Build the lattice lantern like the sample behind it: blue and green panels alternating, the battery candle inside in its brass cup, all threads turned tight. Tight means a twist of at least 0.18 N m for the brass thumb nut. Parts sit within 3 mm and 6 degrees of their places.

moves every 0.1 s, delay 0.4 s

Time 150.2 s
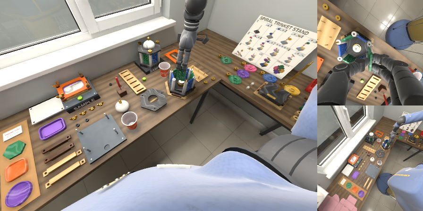C557 R535604378497600492463491408002t500488676i515513678m485513678e634490343

R499509499
R498516499500499500500
R499525498e499514508
R500531498500500500500e499515508
R500533498e499518509
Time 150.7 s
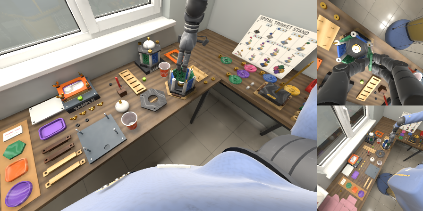C557 R535607378496599491463490408002t500488676i515513678m485513678e634492344

R499527499e500517508
R499520499e501513506
R499510499
hold
hold
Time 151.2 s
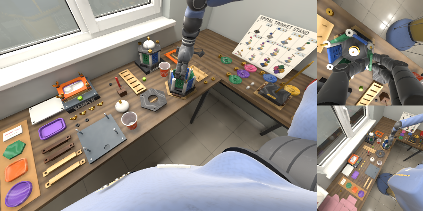C557 R535622378496599490463489408002t500488676i515513678m485513678e633498348

hold
hold
hold
hold
R499499498
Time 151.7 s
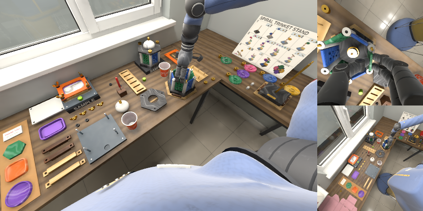C557 R535627378496599490463490407002t500488676i515513678m485513678e633502350

R499500498
R499501498
R500502499
R500503499
R499503499
R499503499
R499503499
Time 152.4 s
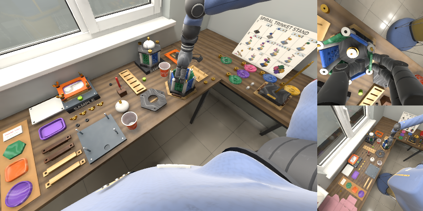C557 R535628378496599491463490407002t500488676i515513678m485513678e633502350

R499503498
R499503498
R499502499
hold
hold
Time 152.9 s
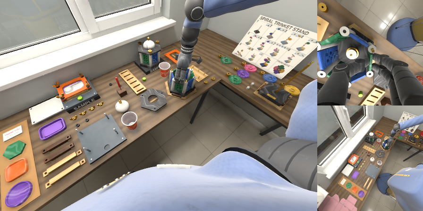C557 R535630378496599491463490408002t500488676i515513678m485513678e633504351

hold
R499499499500501500500t500507497i500494498m500494498
Rt500501500i500499500m500499500
Rt500498500i500502500m500502500
R499497499500499500500t500497500i500503500m500503500
R499489498500498500500t500496500i500504500m500504500
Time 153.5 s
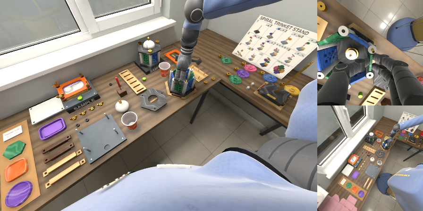C557 R535631378496599490463490408002t500488676i515513678m485513678e632504351

R497480497501496500500t500491500i500508500m500507500
R488472489502488501500t500484500i500515500m500515500e496483495
R476472480502480501500t500478500i500522500m500522500e488478499
R464485470503474501500t500480500m500519500e474484509
R457503465503469501500e466492517
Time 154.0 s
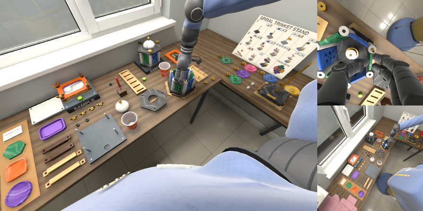C557 R535630378496599490464489407009t500485677i515516678m485516678e633504350

R456517464503466501500e458498522
R458523466503466501500
R463531469503467501500i500501500
R471537475503470500500
R482537483502477500500e470522520
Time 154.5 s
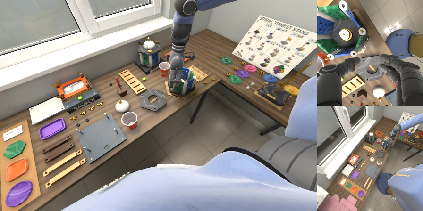C557 R521622366497600494503494400057t500459677i515539678m485539678e621495354

R490531490501484501500e483520513
R496522495501491501500e494516508
R499515498501495500500e497514506
R499510499500498500500e500511504
R499506499e503508502
